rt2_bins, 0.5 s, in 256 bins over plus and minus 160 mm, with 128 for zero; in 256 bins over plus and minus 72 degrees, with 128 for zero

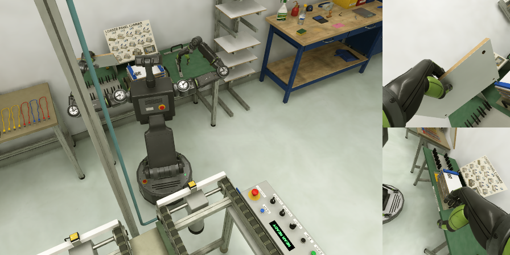R 343 -273 1165, 1 1 -100, 43 90 1, 51, tips 15 14 124, 21 80 126, 4 79 125, -13 80 121, -28 82 109. L 404 391 1262, 70 -16 -69, -67 16 -72, 5, tips 16 -35 124, 21 -57 126, 4 -55 125, -13 -52 122, -26 -53 108. Base. Camera -1532 12 2442, 67 -12 -73, -19 -98 -1

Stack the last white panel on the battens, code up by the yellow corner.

0 130 127 127 128 128 128 120 128 128 128 128 128 128 128 128 128 128 128 128 128 128 128 185 55 119 162 144 110 255 128 128 128 128 128 128 128 128 128 128 128 128 128 128 128 128 128 128
